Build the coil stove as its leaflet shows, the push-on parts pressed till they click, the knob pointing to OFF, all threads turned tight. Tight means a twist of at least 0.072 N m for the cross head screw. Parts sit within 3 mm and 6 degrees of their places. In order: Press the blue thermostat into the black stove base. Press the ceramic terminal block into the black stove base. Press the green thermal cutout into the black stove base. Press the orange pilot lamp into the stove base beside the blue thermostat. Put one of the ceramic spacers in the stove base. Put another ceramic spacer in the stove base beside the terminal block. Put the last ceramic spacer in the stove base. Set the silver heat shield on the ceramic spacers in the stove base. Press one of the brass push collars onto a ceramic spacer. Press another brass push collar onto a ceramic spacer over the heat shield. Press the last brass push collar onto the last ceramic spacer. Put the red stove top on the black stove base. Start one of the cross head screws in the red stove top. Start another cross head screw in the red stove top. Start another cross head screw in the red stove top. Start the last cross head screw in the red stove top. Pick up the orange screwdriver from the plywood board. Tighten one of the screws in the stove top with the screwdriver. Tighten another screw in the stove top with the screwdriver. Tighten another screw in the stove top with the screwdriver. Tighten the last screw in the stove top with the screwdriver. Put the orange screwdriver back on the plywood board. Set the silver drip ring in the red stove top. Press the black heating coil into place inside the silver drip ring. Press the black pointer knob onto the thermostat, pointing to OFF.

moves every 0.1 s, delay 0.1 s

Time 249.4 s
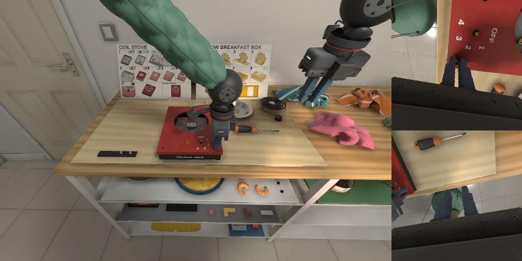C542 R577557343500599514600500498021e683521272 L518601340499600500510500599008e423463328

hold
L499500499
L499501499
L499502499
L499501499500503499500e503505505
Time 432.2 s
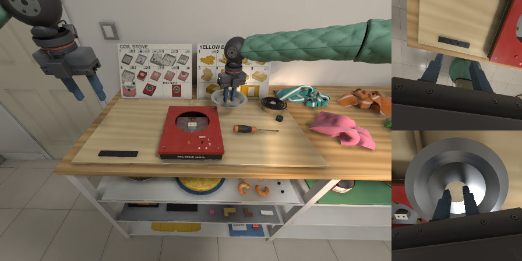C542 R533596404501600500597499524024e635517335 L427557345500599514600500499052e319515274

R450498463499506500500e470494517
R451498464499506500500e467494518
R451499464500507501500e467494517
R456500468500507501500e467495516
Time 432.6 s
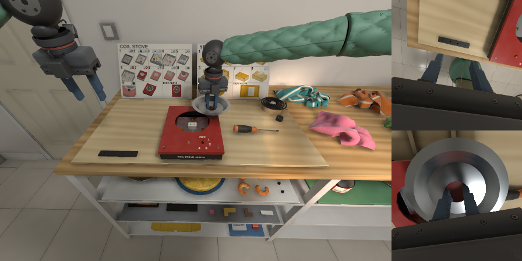C542 R512596390501600500599499514024e624513341 L428557345500599514600500498052e319515274

R463500472500505500500
R476503481500503500500
R487506489
R496504496
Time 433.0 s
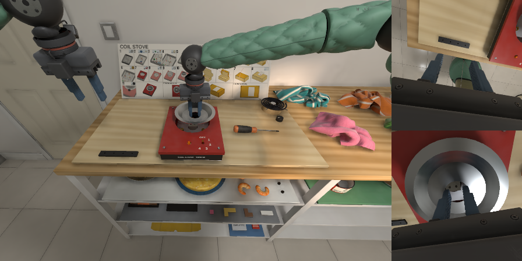C542 R498598380501600500600499508024e616511345 L428557345500599514600500498052e320514275

hold
hold
hold
R500505498
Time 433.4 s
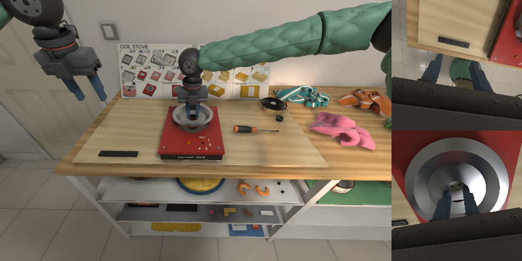C542 R497599379500600500600500508024e615512345 L428557345500599514600500498052e320514274

R499511497
R500514497
R500513498
R501512499
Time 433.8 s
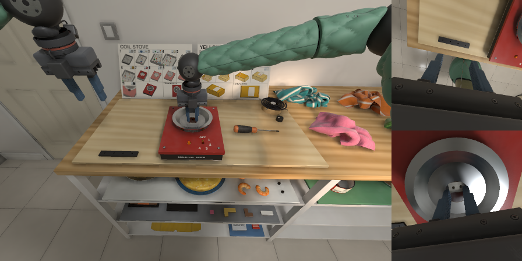C542 R497603379501600500600499508024e614515346 L428557345500599514600500498052e320514275

R501510499e496507504
R501506498e497504503
hold
L501498499
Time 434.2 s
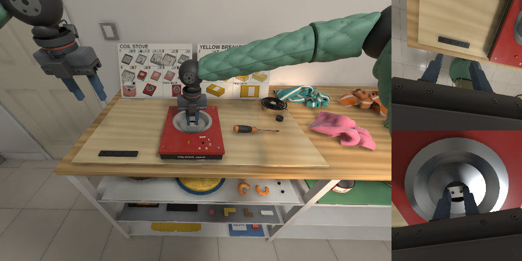C542 R497607379500600500600500508024e614515347 L428557345500599514600500498052e320514274

hold
R501499498500500500490
hold
hold
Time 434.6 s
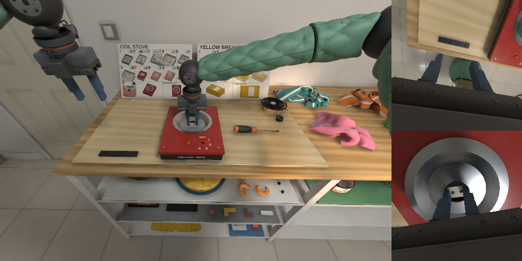C542 R497607379500600500600500508014e614516347 L428557345500599514600500499052e320514274

hold
hold
hold
R500491499 L508500503500503500500
R501481499 L517502508500507500497
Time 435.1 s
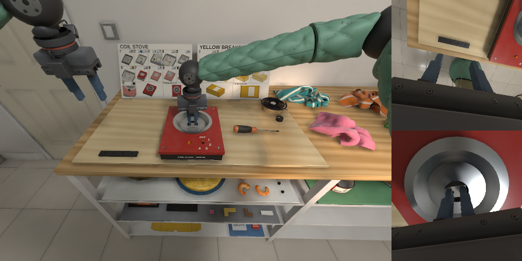C542 R497606379500600500600500508014e614515347 L429557346501599514600500497052e320514276

R504468500 L529504514499511500500
R511462502e507486492 L540506520499515500500e526480540
R528466507500496501500e521491486 L549508525499519500497e534478549
R546479511500492500503e534502483 L553509528499522500494e539482553
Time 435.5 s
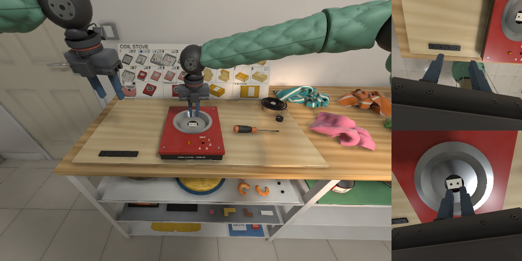C542 R502593380500600500600500510014e620510342 L444560354503599512597500476046e331506291

R557491513500490500500e541511481 L555510529499523500500e542488555
R561496515500489500505e542513479 L556510530499523500497e545491555
R562498515500490500500e541514478 L555509530500523500500e546495553
R561498514500490500500e538515478 L553509529500523500497e547500551
